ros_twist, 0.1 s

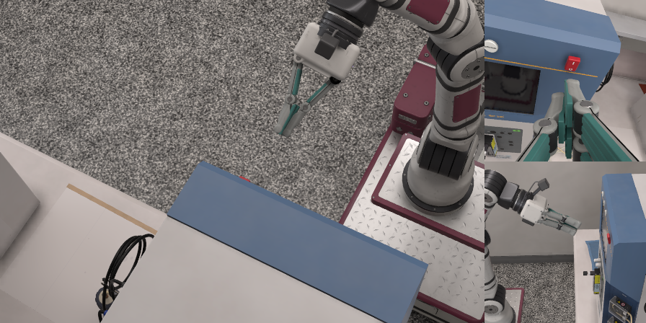R 691 -181 1594, 87 -12 -48, -1 -97 23, 0. Camera 1168 114 2576, -36 -29 -89, -48 87 -9

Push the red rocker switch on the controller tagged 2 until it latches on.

twist: {linear: {x: 0.000, y: 0.000, z: 0.000}, angular: {x: 0.00, y: 0.00, z: 0.00}}
gripper: {position: 0.000}
